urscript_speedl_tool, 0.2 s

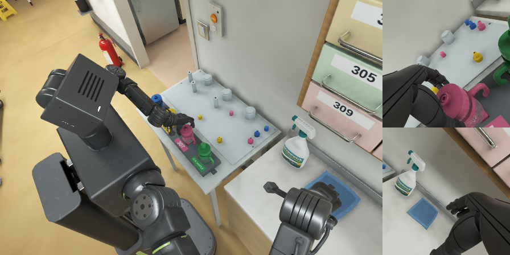R 204 620 186, 0 100 0, 80 0 60, 81, tips 13 -10 103, 18 89 104, 3 90 105, -11 90 102, -24 88 86. L -160 906 645, 0 100 0, -81 0 -59, 63, tips 13 -2 105, 20 -77 106, 5 -77 106, -8 -34 56, -18 -33 50. Base. Camera 1009, -12 80 58, 99 15 0

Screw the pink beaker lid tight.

speedl(in_tool([0.000, 0.000, 0.000, 0.00, 0.00, 0.00]), a=5) # right
rq_move(0) # right
set_thumb([0.000, 0.000, 0.000]) # right
set_index([0.000, 0.000, 0.000]) # right
set_middle([0.000, 0.000, 0.000]) # right
set_ring([0.000, 0.000, 0.000]) # right
set_little([0.000, 0.000, 0.000]) # right
speedl(in_tool([0.000, 0.000, 0.000, 0.00, 0.00, 0.00]), a=5) # left
rq_move(82) # left
set_thumb([0.000, -0.020, 0.000]) # left
set_index([0.000, 0.022, 0.000]) # left
set_middle([0.000, 0.028, 0.000]) # left
set_ring([0.000, 0.000, 0.000]) # left
set_little([0.000, 0.000, 0.000]) # left
set_base([0.000, 0.000, 0.00])
